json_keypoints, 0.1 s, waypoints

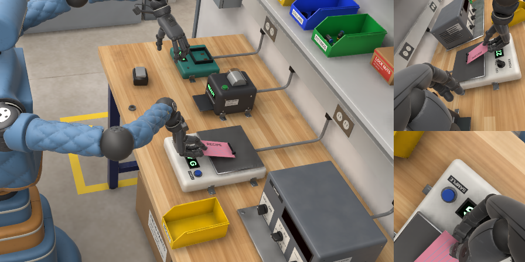R 674 -252 103, 91 -6 -40, -40 -14 -90, 0, tips 18 42 122, 24 56 124, 6 53 124, -13 51 121. L 642 92 270, 1 -1 -100, -50 87 -1, 76, tips 16 0 124, 28 -93 125, 6 -93 125, -17 -93 121. Camera 86 -1420 1346, 32 67 -67, 94 -33 12
{"right": {"points": [563.8, -245.2, 150.6, 677.6, -250.7, 111.7, 669.6, -253.5, 93.6], "thumb": [17.8, 42.1, 122.2], "index": [24.3, 55.5, 123.8], "middle": [5.6, 53.2, 124.3], "ring": [-12.9, 50.9, 121.3]}, "left": {"points": [641.4, 92.6, 390.3, 618.3, 133.4, 269.9, 666.3, 50.5, 270.8], "thumb": [16.3, -0.4, 123.6], "index": [27.7, -92.6, 124.8], "middle": [5.6, -92.8, 124.6], "ring": [-16.7, -92.5, 121.2]}}

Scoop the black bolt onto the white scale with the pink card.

{"right": {"points": [568.4, -245.2, 158.2, 679.9, -250.7, 112.9, 670.8, -253.6, 95.4], "thumb": [23.1, 71.2, 107.0], "index": [22.4, 37.9, 115.3], "middle": [5.6, 43.0, 118.6], "ring": [-12.9, 48.1, 120.1]}, "left": {"points": [641.1, 92.4, 390.0, 618.0, 133.2, 269.6, 666.0, 50.2, 270.5], "thumb": [16.4, -0.5, 123.6], "index": [27.3, -92.3, 124.6], "middle": [5.6, -92.4, 124.4], "ring": [-16.6, -92.3, 121.1]}}
